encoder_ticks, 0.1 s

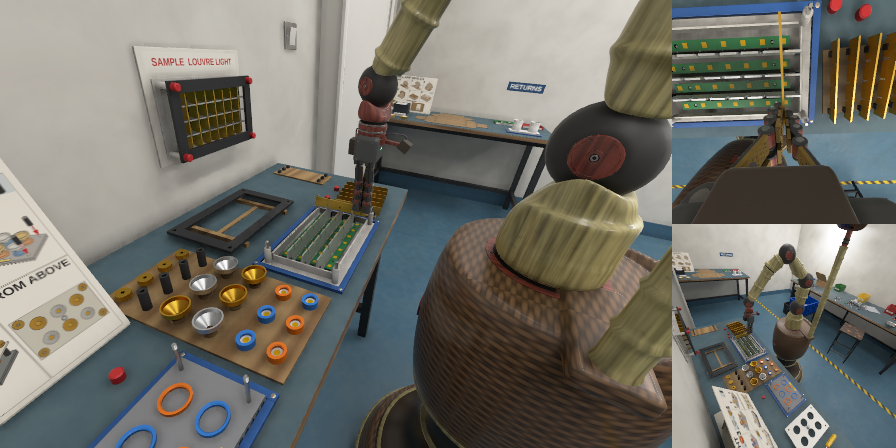R joints 16 -5 44 111 1 30 -26, 416 -107 75, 0 1 -100, 16 -99 -1, 2. Torso joints 140. Base. Camera 149 530 412, 41 -76 -50, -86 -50 7
2229,1994,2547,3309,2057,2389,1752,2,140,0,0,2048

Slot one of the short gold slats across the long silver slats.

2226,2005,2553,3304,2048,2379,1762,0,140,0,0,2048
